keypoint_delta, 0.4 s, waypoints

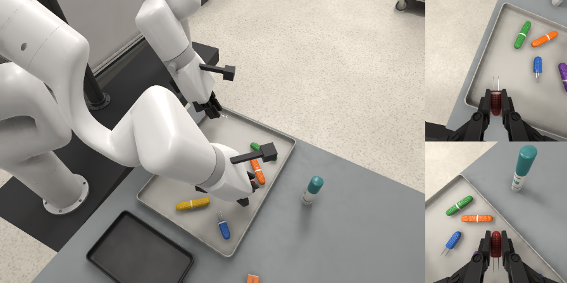R 54 541 281, 52 82 22, 26 9 -96, 17. L -20 543 505, 44 88 -17, -22 -8 -97, 17. Camera 1465, -3 81 59, 100 3 0

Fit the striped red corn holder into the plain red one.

R507448485531454532516466568 L553429518435494451425505415
